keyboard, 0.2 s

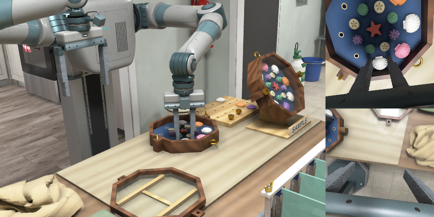R -241 300 1043, 0 100 0, -70 0 -72, 128. L 50 524 1129, 0 100 -1, 100 0 2, 37. Base. Camera 566, -2 34 94, 100 5 0

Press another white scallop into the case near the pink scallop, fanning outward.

L> r4 x10
